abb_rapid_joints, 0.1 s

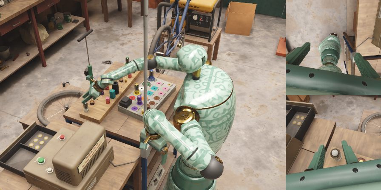R joints 96 4 -106 51 -122 42 31, 732 8 137, 68 28 -67, 38 -93 0, 41. L joints 84 126 -38 131 -118 153 -163, 152 452 334, 0 -1 -100, 90 -43 0, 110. Torso joints 348. Base. Camera -83 1302 1390, 24 -73 -64, -95 -31 0
T_ROB_R: MoveAbsJ [95.7,3.6,-105.5,50.6,-121.6,42.2,31.0], vmax, fine, tool0;
T_ROB_R: g_MoveTo 41.4;
T_ROB_L: MoveAbsJ [84.0,125.6,-37.5,131.2,-117.8,152.8,-162.5], vmax, fine, tool0;
T_ROB_L: g_MoveTo 110.0;
Set_torso [347.5];
Set_base [0.0,0.0,0.0];

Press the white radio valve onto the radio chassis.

T_ROB_R: MoveAbsJ [94.2,3.0,-105.6,49.3,-122.2,41.1,31.5], vmax, fine, tool0;
